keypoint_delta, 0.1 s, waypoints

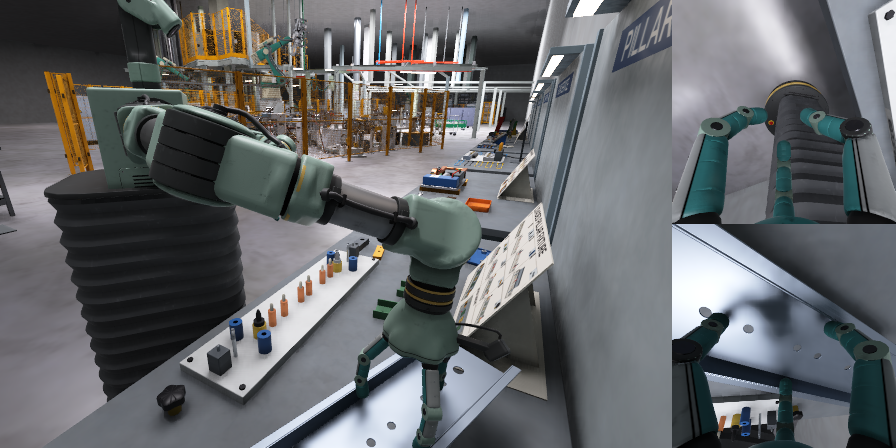R 97 374 337, -12 99 -9, -78 -15 -61, 111, tips 0 -74 146, 49 31 149, -49 32 149. L -183 360 1122, 0 100 1, 87 0 -49, 44, tips 0 30 147, 26 -15 147, -26 -15 147. Base. Camera 492, 0 33 94, 100 -1 0

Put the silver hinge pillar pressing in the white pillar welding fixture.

R485426543526504519477497483t500500500i558510473m442510473 L499500502497500500505501496t500500500i500500500m500500500 B500500500
